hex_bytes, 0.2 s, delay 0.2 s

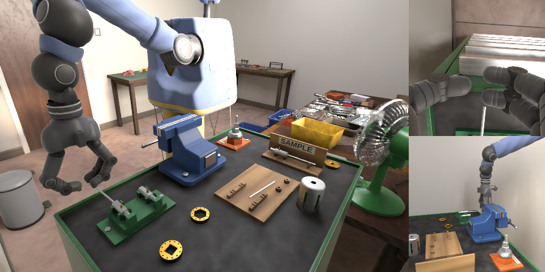R -279 340 442, 1 100 -1, 66 0 75, 12, tips 0 -18 158, 15 16 160, -15 17 160. Base. Camera 369, 0 42 91, 100 -1 0

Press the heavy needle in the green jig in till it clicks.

8077FA7FB800800800EBC800800800800800800800800800800800800
